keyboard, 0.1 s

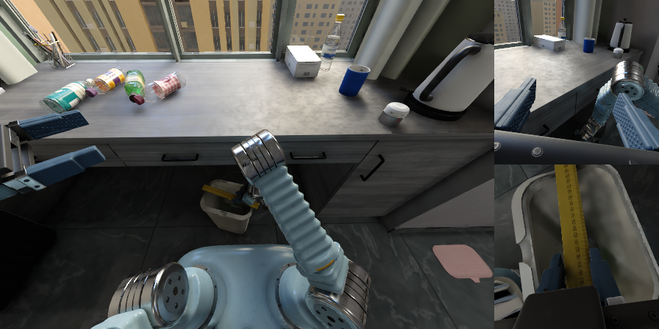R -49 732 400, -62 75 24, 36 0 93, 33. L -271 179 210, 76 7 65, 64 11 -76, 94. Camera 1105, 0 77 64, 100 0 0

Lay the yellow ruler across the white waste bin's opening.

R> f2 x32
